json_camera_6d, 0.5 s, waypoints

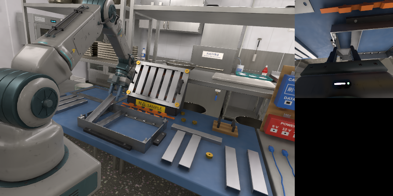R -182 0 890, -30 95 -10, 89 24 -39, 40. Base. Camera 1221, 11 -94 -32
{"arm": {"position": [-0.182, 0.000, 0.890], "rotation": [0.342, 0.204, 0.917, 0.891, 0.241, -0.386], "gripper": 0.040}, "base": [0.000, 0.000, 0.000]}

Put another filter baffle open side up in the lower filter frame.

{"arm": {"position": [-0.188, 0.042, 0.901], "rotation": [0.404, -0.143, 0.904, 0.883, 0.321, -0.343], "gripper": 0.038}, "base": [0.000, 0.000, 0.000]}
